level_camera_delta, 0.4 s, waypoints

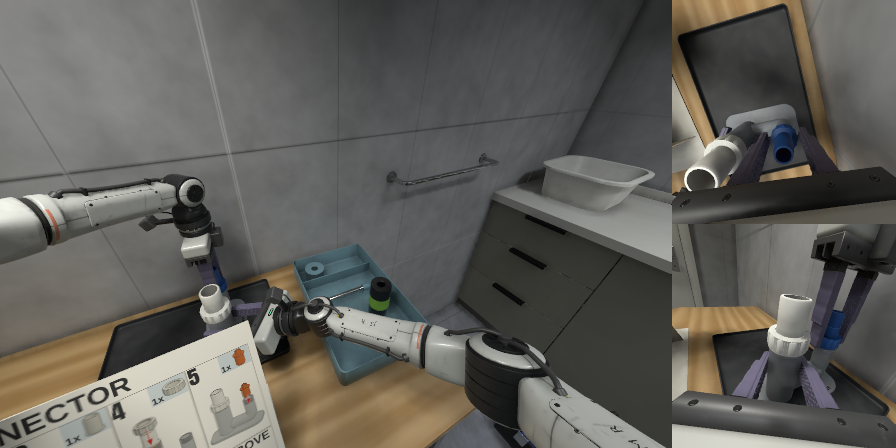R -271 494 354, -94 31 16, 17 0 99, 51. L -303 457 440, 0 100 -1, -34 0 94, 55. Base. Camera 568, 0 53 85, 100 0 0

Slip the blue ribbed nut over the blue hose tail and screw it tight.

R500500500500500500479 L500500500501502500481 B500500500
